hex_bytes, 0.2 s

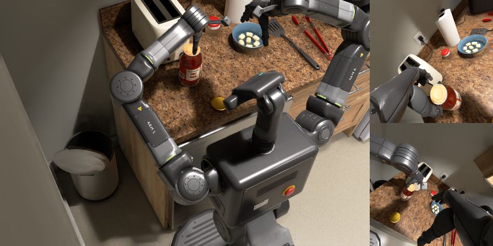R 257 918 1002, 0 100 0, -48 0 88, 96, tips 15 -12 123, 21 106 124, 4 106 125, -13 107 122, -28 104 102. L 79 1089 1117, 0 100 0, 8 0 -100, 73, tips 15 -3 125, 21 -91 126, 4 -91 125, -12 -91 122, -27 -93 108. Camera 2217, 4 82 58, 100 -5 0

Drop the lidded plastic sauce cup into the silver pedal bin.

80080080080080080000080080080080080080080080080080080080080080080080C7F78CB8008008003C6800800800800800800800800800800800800800800800
